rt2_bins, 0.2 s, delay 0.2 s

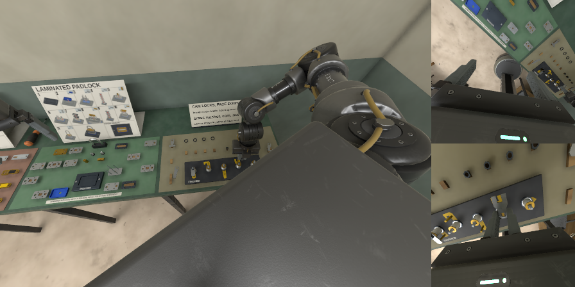R 313 -344 76, 0 0 -100, -58 -82 0, 17. L 550 229 406, 0 0 -100, 0 -100 0, 110. Head -36 58. Camera 107 -40 744, 43 -31 -85, -58 -81 0

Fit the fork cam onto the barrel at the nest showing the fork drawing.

0 128 131 125 128 128 132 233 128 128 128 128 128 128 0 128 128
